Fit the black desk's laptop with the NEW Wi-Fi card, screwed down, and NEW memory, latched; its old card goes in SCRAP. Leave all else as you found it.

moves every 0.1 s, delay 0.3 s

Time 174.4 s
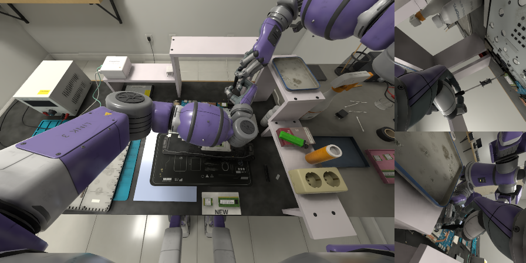C563 R532577347443582511484502401006t515538624i524559625m506558624r489543555e581529299 L530592349457511590410509457003t518466606i519441608m507456574r490460566e457567297 E500563

Lt500497500
Lt500499500
Lt501491495i502512494m500500499r500500499
Lt501495497i502510496m500500497r500500497
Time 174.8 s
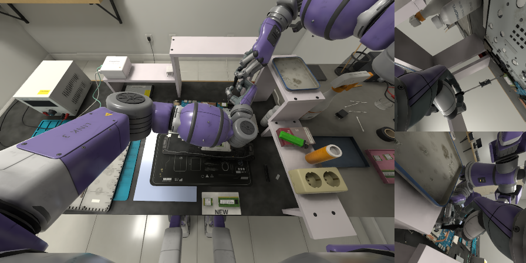C563 R531577347443582511484502401006t515538624i524559625m506558624r489543555e581529299 L530593349457511590410509456000t518464606i519442608m507456574r490460566e457567297 E500563

Lt501497498i502508497
Rt502515495i498490497m500494498 Lt501496497m500500498
R500503500t501505498i499497499m500498499 L500502501t501495497i501507496m500500498r500499499
Rt500499500i500501500m500501500 Lt500493496i500509495r500499499
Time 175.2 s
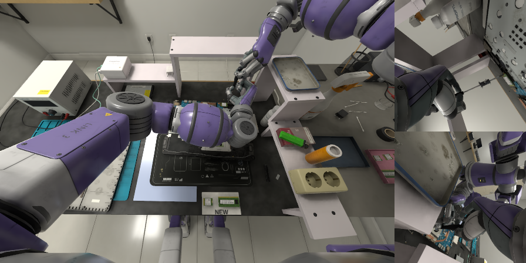C563 R531577347443582511484502401006t515538624i524559625m506558624r489543555e581529299 L530593349458511590410509457000t518463605i519444608m507456572r490460564e457567297 E500563

R500502501t500499500i500501500 Lt501492497i501509495
R500501501500502500500t500499500i500502500m500502500 Lt501491496r500500499
R501500499500511500500t500498500i500502500m500502500 Li502510494
R501499496500522500500t500496500i500504500m500504500 Lt502490495i501511493m500500499r500500499
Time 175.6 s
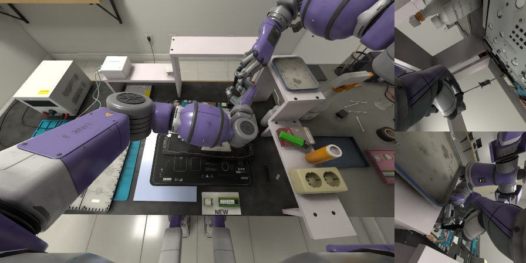C563 R531577347443582511484502401009t515536624i524561625m506560625r489543555e581529299 L530593349458511590410509457000t517463605i519444608m507456570r490459562e457567297 E500563

R500499495500536501500m500504500e545497469 L500502500
R499499495500546501500i500501500r500500501e550495458 Lt503488494i503512493r500500499
R498499495500550501500t500497500m501500500r500499505e544494457
R497500496500550501500r501497506e536491459 Lt503487493i503513492m500500499
